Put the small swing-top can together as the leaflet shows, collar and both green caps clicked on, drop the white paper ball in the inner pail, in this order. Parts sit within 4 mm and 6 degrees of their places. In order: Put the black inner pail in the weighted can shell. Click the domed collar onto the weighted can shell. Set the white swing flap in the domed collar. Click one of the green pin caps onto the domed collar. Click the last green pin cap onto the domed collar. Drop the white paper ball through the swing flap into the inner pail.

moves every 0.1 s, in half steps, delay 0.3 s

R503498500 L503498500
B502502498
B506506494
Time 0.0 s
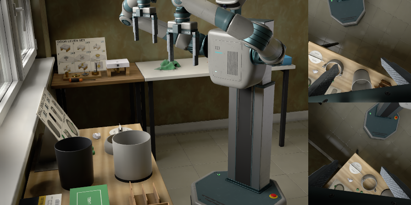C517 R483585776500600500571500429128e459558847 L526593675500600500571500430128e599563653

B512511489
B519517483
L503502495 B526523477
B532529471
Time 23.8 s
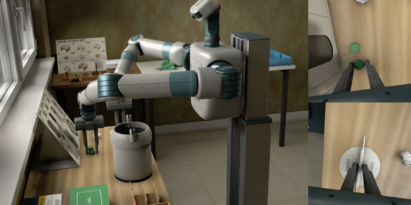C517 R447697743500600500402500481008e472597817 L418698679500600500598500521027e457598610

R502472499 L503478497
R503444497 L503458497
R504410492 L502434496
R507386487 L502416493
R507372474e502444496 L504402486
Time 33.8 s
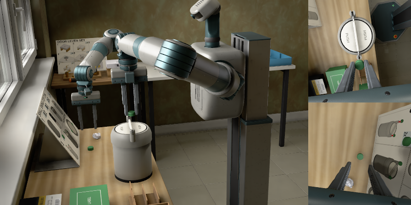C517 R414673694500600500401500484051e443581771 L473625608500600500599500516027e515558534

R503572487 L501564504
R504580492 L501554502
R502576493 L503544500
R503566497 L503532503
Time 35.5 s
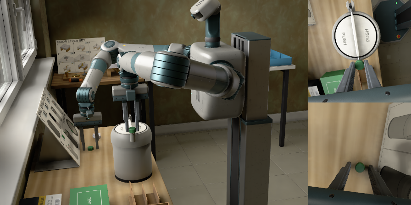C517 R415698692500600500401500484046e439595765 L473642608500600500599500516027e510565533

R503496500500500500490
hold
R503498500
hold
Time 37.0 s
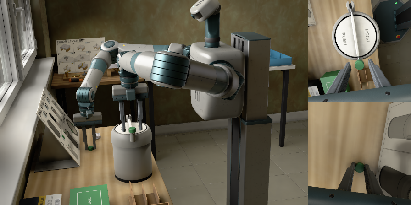C517 R415697692500600500401500484027e439595765 L473641609500600500599500516052e510565533

R517372489 L509444467
R528364480 L513452446
R537366472e512422490 L516464428
R548372464e512422483 L518474418
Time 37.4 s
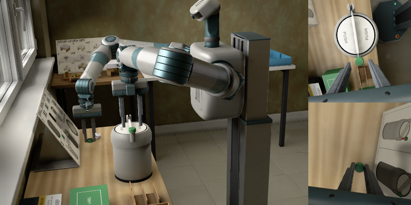C517 R415685691500600500401500484027e440589767 L474635607500600500599500516052e513562533

R559378455e511424473 L519478415
R568388447e511430466 L519482415498500501500
R577398442 L517482416
R585408436 L517482416
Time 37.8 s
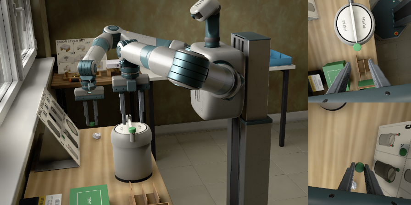C517 R421662686500600500401500484027e443575767 L476629595500600500599500516052e524564527

R592418430 L517482416
R597428426 L519484415
R600436424 L519484415e554528481
R602438422 L517482416e554522484
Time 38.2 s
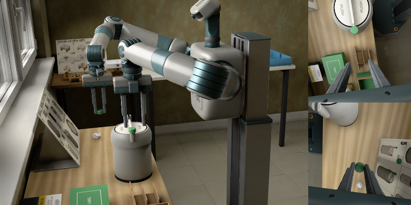C517 R434645676500600500401500484027e445563760 L478626580499600500599501516052e536569520

R602440422 L516482422
R600444426e524446416 L516484431
R588450434 L513486443
R572458446 L510488456
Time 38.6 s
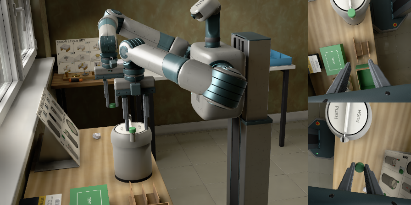C517 R451634662500600501401500484027e447554748 L481624566499600500599501516052e546575516

R551472464 L507492471
R527484483
hold
hold
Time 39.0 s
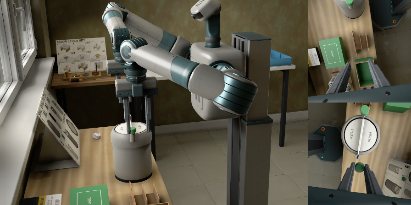C517 R465626651500600501401500484027e451545735 L483622555499600500599501516052e553578514

hold
hold
R502522499
R502544496
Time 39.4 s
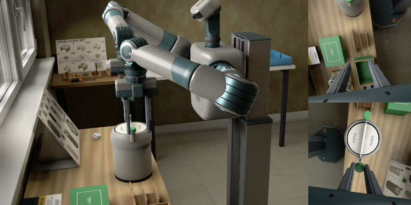C517 R467625649500600500401500484027e452544732 L483622554499600500599501516052e554579514

R502562496
R500562497
R501554502498502501500
R503544503
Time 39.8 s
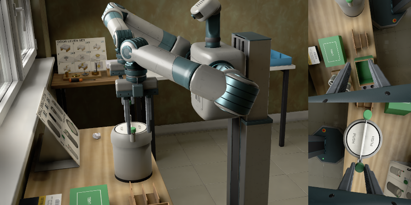C517 R467629649500600501401500484027e451545731 L483622554499600500599501516052e554579514

R503534503
R501530502
R501526502
R501524502
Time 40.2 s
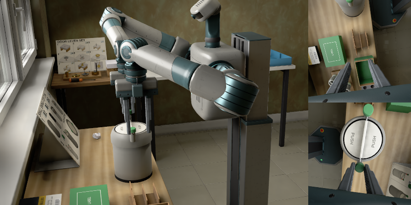C517 R467638648500600500401500485027e448550729 L483622554499600500599501516052e554579514

hold
R501514502
hold
hold
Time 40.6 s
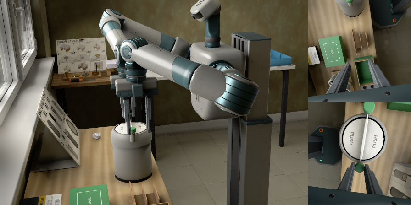C517 R467642649500600500401500485027e447552728 L483622554499600500599501516052e554579514

hold
R501510502
R501506502
R501502502
R501498502e503492497
R501496502e503492497
Re503494495
hold
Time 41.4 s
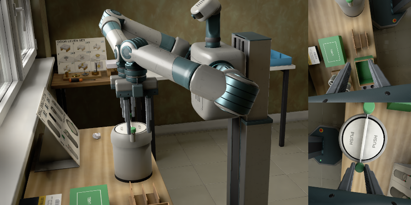C517 R467642649500600500401500485027e447552728 L483622554499600500599501516052e554579514

hold
R501496502498500501540
R501496502498500501540
R501496502498500501540
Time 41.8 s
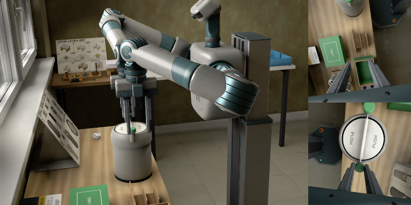C517 R467642649500600500401500485027e448551728 L483622554499600500599501516052e554579514

R503500503500500500517
R503500503
hold
hold
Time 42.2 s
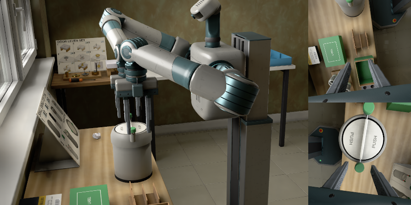C517 R467642648500600500401500485067e448551728 L483622554499600500599501516052e554579514

hold
R501484504
R498456507500498500500
R483440527500492500500
R466444556500484500500
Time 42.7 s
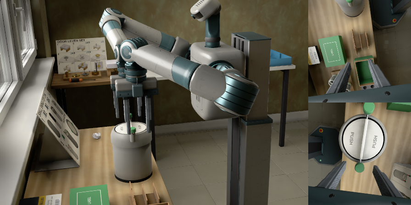C517 R467642648500600500401500485080e448551728 L483622554499600500599501516052e554579514

R447476587500478500500
R435512604500476500500
R431542608500476500500e484550611
R429556609500478500500
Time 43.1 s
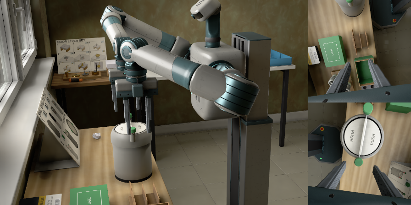C517 R464634652500600500402500481080e449549734 L483622554499600500599501516052e554579514

R431558608501478502500
R433560608501478502500
R431560608501478502500
R431560608500478500500e510560598
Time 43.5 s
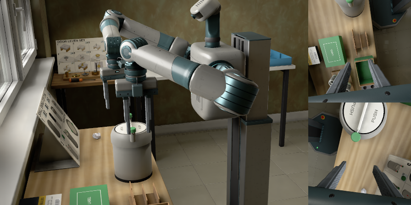C517 R453639669500600499406500467080e446556753 L483622554499600500599501516052e554579514

R429560609500476500500e516554593
R431558608501476502500
R431558608501476502500
R431558608501478502500
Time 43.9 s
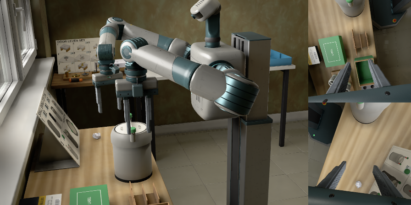C517 R441649687500600499411500455080e447567771 L483622554499600500599501516052e554579514

R432558607500478500500
R433558604501478502500
R441550592501480502500e523538551
R453540575501484502500e517526533
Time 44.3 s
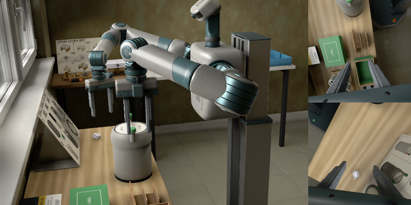C517 R429659705500600499418500443080e451576786 L483622554499600500599501516052e554579514

R469524551e511514520
R484512528
hold
hold
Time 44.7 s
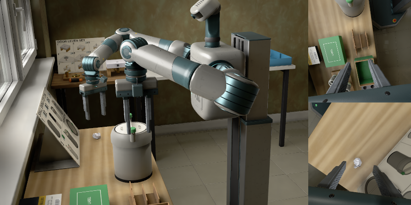C517 R418668721500600499425500433080e455583796 L483622554499600500599501516052e554579514

hold
R504524502
R504552505
R505586506500498500500
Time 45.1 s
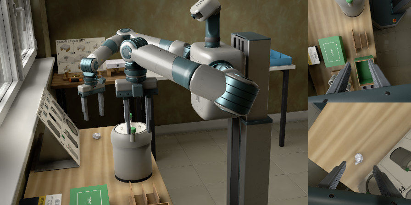C517 R416670725500600500427500432080e456584798 L483622554499600500599501516052e554579514

R502602506
R504602505e486546486
R504590502e488542489
R503570500e489532486
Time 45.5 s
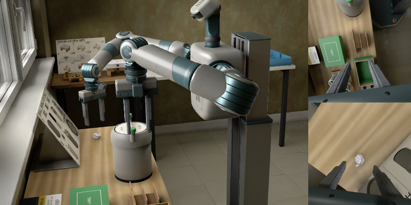C517 R417679725500600500427500432080e455588798 L483622554499600500599501516052e554579514

R503552500
R501532502
hold
hold
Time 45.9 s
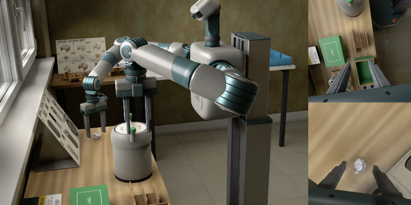C517 R417694725500600500427500432080e453595796 L483622554499600500599501516052e554578514

R501500502
hold
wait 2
R501498502500500500460
R503498500500500500460
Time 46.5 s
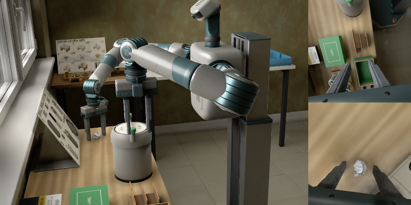C517 R417698726500600500427500432080e453597795 L483622554499600500599501516052e554579514

R503498500500500500460
R503498500500500500460
R501498502
hold
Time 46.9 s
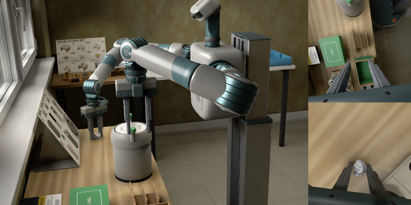C517 R417698726500600500427500432026e453597795 L483622554499600500599501516052e554579514

R501494502
R501472502500498500500
R502444499500494500500
R505408496500490500500
R510384490500486500500
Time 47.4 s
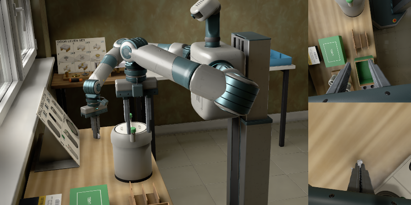C517 R417697725500600500427500432002e453597795 L483622554499600500599501516052e554579514

R516368479500482500500e507434499
R523368468500480500500e503430487
R530372455500478500500
R540380442502476499500
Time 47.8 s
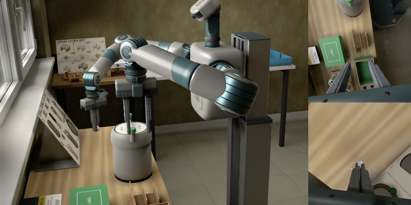C517 R417685725500600500430500428002e455591797 L483622554499600500599501516052e554579514

R550392428500474497500
R557404418500472497500
R562418408499472498500e477446434
R567430402500472500500
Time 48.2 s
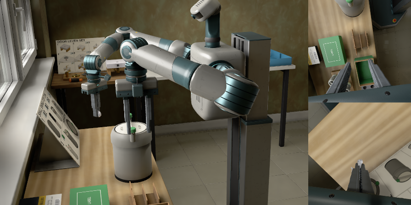C517 R421663718499600500440499420002e455580795 L483622554499600500599501516052e554579514

R572442395500474500500
R575452393500474500500
R575458390499474498500e475462399
R575458390499474498500e478460394
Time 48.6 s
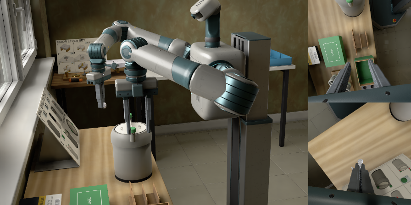C517 R431648703500600500454500411002e452570785 L483622554499600500599501516052e554579514

R575460390499474498500e483460390
R577458388499474498500e487462386
R575460390499474498500
R575460390497474500500
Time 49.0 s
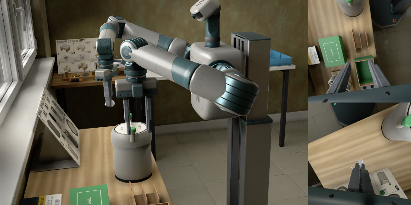C517 R443641684500600501468500405002e447563768 L483622554499600500599501516052e554579514

R575462390497474500500
R575464390497474500500e508474377
R577466388499472498500
R577470388500472500500
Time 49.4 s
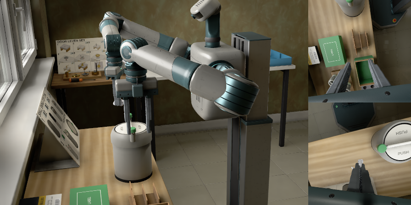C517 R456634664500600501483501401002e445556748 L483622554499600500599501516052e554579514

R574482391500470500500
R568498400498472501500
R552518427497476500500e513514415
R533530455497482500500
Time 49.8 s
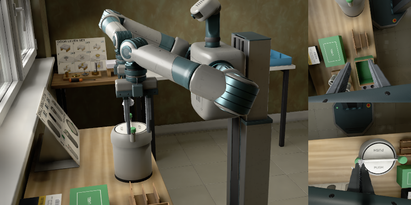C517 R468628645500600500499500400002e447552727 L483622554499600500599501516052e554579514

R516526482
hold
hold
hold
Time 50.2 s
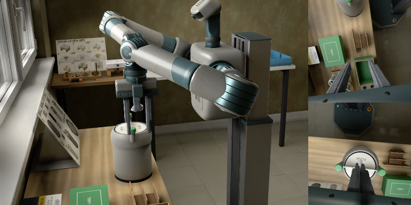C517 R477630631500600501514501401002e450553711 L483622554499600500599501516052e554579514

hold
hold
hold
R501500504
hold
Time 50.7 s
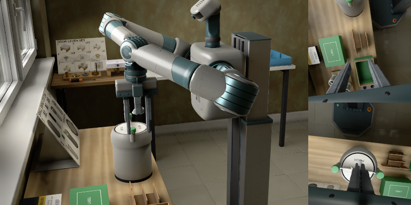C517 R478632630500600500515500401002e450554709 L483622554499600500599501516052e554579514

hold
R501498504
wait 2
R503520503
R501542504
R501558504
R500560503
R501560502
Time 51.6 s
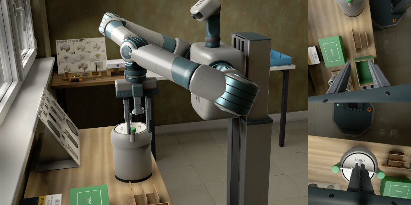C517 R478632630500600500515500401002e450554710 L483622554499600500599501516052e554579514

R503560503
R504560502e491530486
R501558502
R501556502
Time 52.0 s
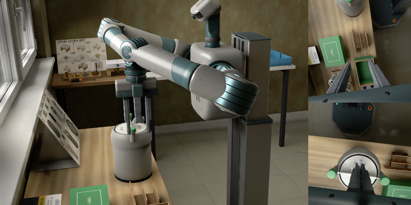C517 R478643630500600500515500401002e447560708 L483622554499600500599501516052e554579514

R501550502
R503532503
hold
R503502503
